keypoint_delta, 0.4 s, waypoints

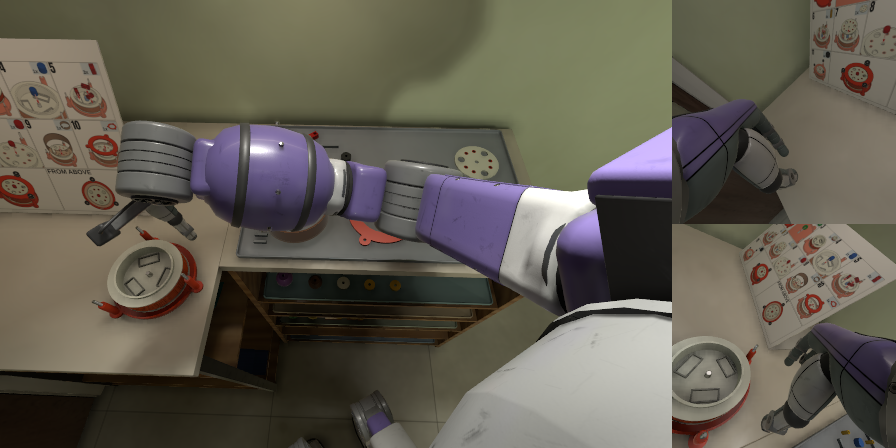R -264 436 268, 0 100 0, -74 0 68, 49, tips 15 3 124, 15 90 125, 6 43 74, -10 40 67. L -532 399 139, 0 100 0, 96 0 -27, 9, tips 15 -29 124, 15 -64 125, 7 -43 74, -10 -40 66. Base. Head -29 60. Camera 533, 0 86 51, 100 0 0

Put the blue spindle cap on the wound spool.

R570500588473501514527499494t500518500i500482500m500500500r500500500 L500500500496500499505500497t500500500i500500500m500500500r500500500 B500500500 E500500
